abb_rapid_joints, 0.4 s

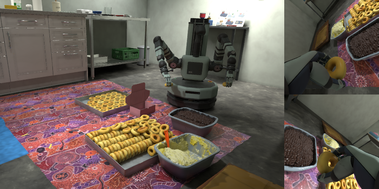R joints 157 33 3 120 -4 3 -39, 518 -213 332, 17 19 -97, 92 32 22, 61, tips 13 2 105, 18 76 106, 3 76 105, -10 72 102. L joints 163 -2 -18 116 -19 -11 -10, 504 256 377, 0 0 -100, -100 9 -1, 60, tips 12 -3 104, 18 -76 105, 3 -76 105, -11 -70 102. Torso joints 18. Base. Camera 2334 -89 834, -93 -18 -31, -20 98 4
T_ROB_R: MoveAbsJ [157.2,33.0,2.8,120.3,-3.9,3.1,-38.6], vmax, fine, tool0;
T_ROB_R: g_MoveTo 60.7;
T_ROB_R: Set_thumb [12.7,2.3,105.2];
T_ROB_R: Set_index [17.6,75.6,105.6];
T_ROB_R: Set_middle [3.4,75.7,105.3];
T_ROB_R: Set_ring [-10.4,71.7,102.4];
T_ROB_L: MoveAbsJ [163.3,-1.9,-17.9,116.2,-19.0,-11.5,-9.9], vmax, fine, tool0;
T_ROB_L: g_MoveTo 60.4;
T_ROB_L: Set_thumb [12.3,-2.6,104.2];
T_ROB_L: Set_index [18.1,-75.7,105.3];
T_ROB_L: Set_middle [3.3,-75.6,105.4];
T_ROB_L: Set_ring [-10.5,-70.3,101.8];
Set_torso [17.9];
Set_base [0.0,0.0,0.0];

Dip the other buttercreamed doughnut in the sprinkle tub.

T_ROB_R: MoveAbsJ [140.1,37.1,8.6,117.7,-17.8,11.4,-52.0], vmax, fine, tool0;
T_ROB_R: g_MoveTo 57.4;
T_ROB_R: Set_thumb [12.7,4.6,105.4];
T_ROB_R: Set_index [17.6,74.7,105.9];
T_ROB_R: Set_middle [3.4,74.7,105.2];
T_ROB_R: Set_ring [-10.5,72.4,102.4];
T_ROB_L: g_MoveTo 57.2;
T_ROB_L: Set_thumb [12.4,-4.3,104.3];
T_ROB_L: Set_index [18.1,-73.8,105.4];
T_ROB_L: Set_middle [3.3,-75.1,105.4];
T_ROB_L: Set_ring [-10.5,-70.1,101.8];
Set_base [0.1,0.1,0.0];
